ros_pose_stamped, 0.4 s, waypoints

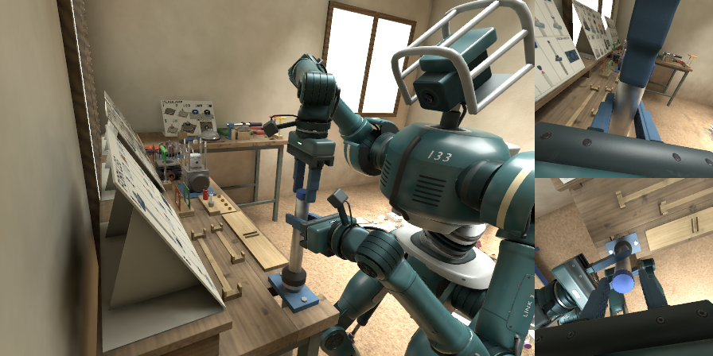R 412 -15 264, 0 -1 -100, -3 -100 1, 45. L 415 -25 198, 17 -98 -14, -99 -17 0, 30. Base. Camera 722 462 488, -40 -86 -33, -91 40 7
right_pose: {position: {x: 0.4120, y: -0.0149, z: 0.2643}, orientation: {x: 1.000, y: -0.013, z: 0.001, w: 0.004}}
right_gripper: {position: 0.0447}
left_pose: {position: {x: 0.4146, y: -0.0254, z: 0.1980}, orientation: {x: 0.577, y: -0.486, z: 0.502, w: 0.422}}
left_gripper: {position: 0.0295}
base: {forward: 0.0000, left: 0.0000, turn_left: 0.000}

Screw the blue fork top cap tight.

right_pose: {position: {x: 0.4126, y: -0.0145, z: 0.2637}, orientation: {x: 0.900, y: 0.436, z: 0.001, w: 0.004}}
left_pose: {position: {x: 0.4147, y: -0.0255, z: 0.1980}, orientation: {x: 0.578, y: -0.485, z: 0.502, w: 0.422}}
left_gripper: {position: 0.0006}
base: {forward: 0.0000, left: -0.0001, turn_left: 0.000}
